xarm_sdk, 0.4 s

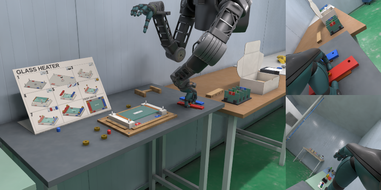R 419 41 449, 46 54 -70, 44 54 71, 96, tips 15 -12 123, 21 106 124, 4 106 125, -13 107 122. L 153 69 -2, 0 0 -100, 77 64 -1, 20, tips 17 -22 107, 17 -70 108, 6 -43 75, -10 -40 66. Base. Camera 746 1420 546, -22 -92 -31, -97 24 0
right.set_servo_cartesian([419.5, 41.4, 448.8, 134.6, 0.6, 140.2])
right.set_gripper_position(850)
right.move_thumb(15.0, -12.0, 123.1)
right.move_index(21.1, 105.7, 124.2)
right.move_middle(4.0, 106.3, 125.3)
right.move_ring(-12.5, 106.7, 121.6)
left.set_servo_cartesian([152.7, 68.7, -1.7, -179.7, -0.1, 129.8])
left.set_gripper_position(174)
left.move_thumb(16.8, -21.9, 106.7)
left.move_index(17.3, -69.7, 107.7)
left.move_middle(6.2, -43.5, 74.6)
left.move_ring(-10.3, -39.9, 65.5)
base.move(0.0, 0.0, 0.0)

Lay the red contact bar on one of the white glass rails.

right.set_servo_cartesian([419.5, 41.3, 449.0, 134.6, 0.6, 140.2])
left.set_servo_cartesian([152.8, 68.9, -1.5, -179.7, -0.1, 129.8])
left.set_gripper_position(39)
left.move_thumb(17.2, -32.8, 103.1)
left.move_index(18.6, -57.8, 102.6)
left.move_middle(6.2, -43.5, 72.1)
left.move_ring(-10.3, -39.9, 62.5)
base.move(0.1, 0.0, 0.0)
